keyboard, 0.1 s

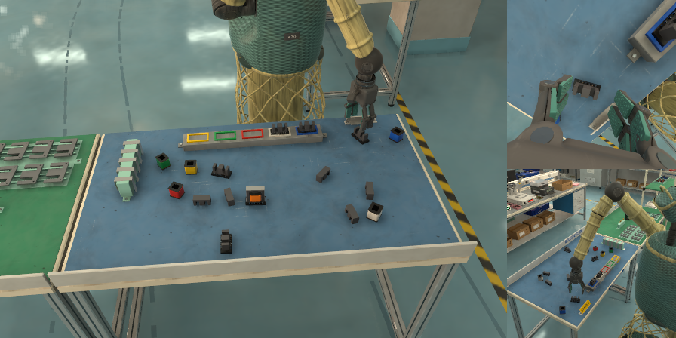R 338 939 1198, 0 100 -1, -48 0 88, 73. Base. Camera 1027, -3 70 71, 100 4 0

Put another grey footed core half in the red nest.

> d4 f7 s1
